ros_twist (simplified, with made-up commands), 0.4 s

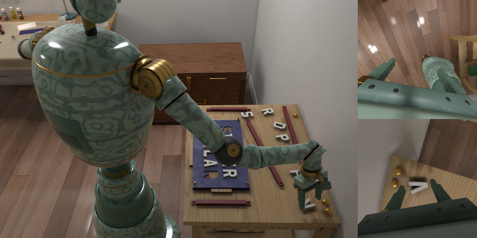R 203 -755 49, -12 -22 -97, -87 50 0, 66. L 349 383 73, 0 0 -100, 0 -100 0, 110. Base. Camera -609 -770 1055, 62 43 -65, 54 -84 -5

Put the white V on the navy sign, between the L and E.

right_twist: {linear: {x: -0.002, y: -0.002, z: -0.011}, angular: {x: -0.01, y: 0.01, z: 0.00}}
right_gripper: {position: 0.066}
left_twist: {linear: {x: 0.000, y: 0.000, z: 0.000}, angular: {x: 0.00, y: 0.00, z: 0.00}}
left_gripper: {position: 0.110}
cmd_vel: {linear: {x: 0.000, y: 0.000}, angular: {z: 0.000}}
